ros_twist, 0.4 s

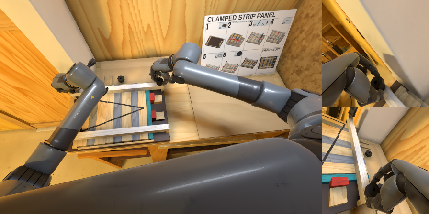R 537 -99 100, 0 2 -100, 73 68 1, 17, tips 17 23 123, 25 69 125, 6 44 74, -13 40 66. L 573 300 100, 14 17 -98, -39 -90 -21, 16, tips 16 -24 123, 26 -70 125, 6 -44 73, -13 -40 65. Base. Head -12 63. Camera 114 -14 678, 44 -9 -89, -21 -98 0

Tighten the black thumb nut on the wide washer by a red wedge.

right_twist: {linear: {x: -0.003, y: -0.003, z: -0.001}, angular: {x: 0.00, y: 0.00, z: -1.32}}
right_gripper: {position: 0.001}
right_thumb: {thumb_x: 0.000, thumb_y: -0.004, thumb_z: 0.001}
right_index: {index_x: 0.001, index_y: 0.005, index_z: 0.002}
right_middle: {middle_x: 0.000, middle_y: 0.000, middle_z: -0.009}
right_ring: {ring_x: 0.000, ring_y: 0.000, ring_z: -0.007}
left_twist: {linear: {x: 0.003, y: 0.006, z: 0.001}, angular: {x: 0.00, y: -0.02, z: -1.57}}
left_gripper: {position: 0.001}
left_thumb: {thumb_x: 0.001, thumb_y: -0.010, thumb_z: -0.002}
left_index: {index_x: 0.000, index_y: 0.007, index_z: -0.003}
left_middle: {middle_x: 0.000, middle_y: 0.000, middle_z: -0.007}
left_ring: {ring_x: 0.000, ring_y: 0.000, ring_z: -0.007}
cmd_vel: {linear: {x: 0.000, y: 0.000}, angular: {z: 0.000}}
head: {pan: 0.00, tilt: 0.00}
